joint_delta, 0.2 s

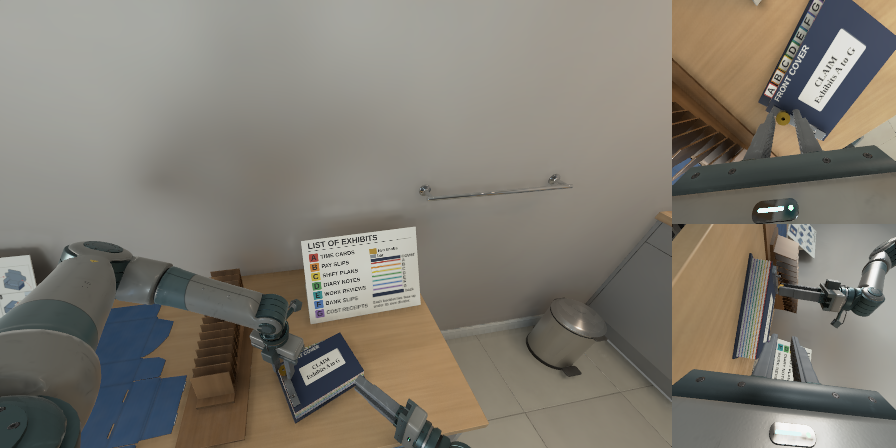R joints 45 28 -114 89 -110 -38 -114, 454 85 102, 34 94 -5, 2 5 100, 24. L joints 61 56 -103 117 55 -67 -110, 426 300 77, 0 0 -100, -3 -100 0, 34. Torso joints 911. Base. Camera 137 32 852, 75 29 -59, 36 -93 0

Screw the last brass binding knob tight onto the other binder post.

L513509506520513485505506 B500500500
